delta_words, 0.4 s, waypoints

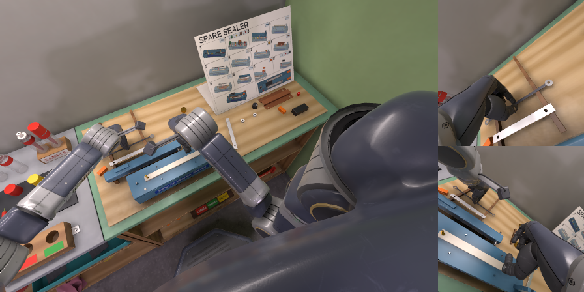R -114 546 328, 0 100 0, -49 0 87, 15, tips 17 26 106, 17 68 108, 6 43 74, -10 40 66, -22 39 59. L -346 652 378, 0 100 0, 50 0 -87, 0, tips 15 -38 124, 16 -55 125, 6 -44 74, -10 -40 66, -21 -39 60. Base. Head -30 60. Camera 683, 0 87 50, 100 0 0

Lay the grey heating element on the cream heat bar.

R right 0 open 1t500500500i500500500m500500500r500500500l500500500 L left 12 down 1 away 21t501495499i501504498m500500495r500500496l501500496 B500500500
